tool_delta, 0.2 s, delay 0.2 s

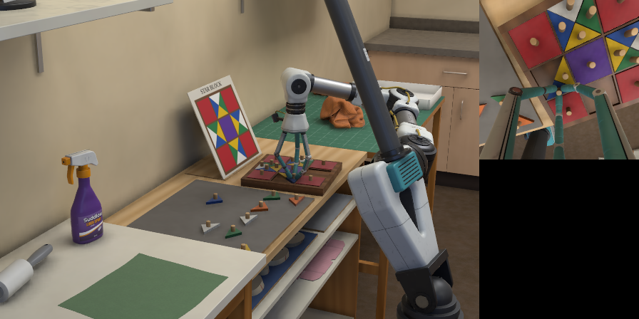R 169 791 2203, 0 100 0, 96 0 27, 10, tips 0 -11 199, 9 5 199, -10 6 199. Base. Camera 1590, 0 32 95, 100 0 0

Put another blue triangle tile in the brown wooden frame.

R500500486500500500520t500489501i511506500m489506501 B500500500
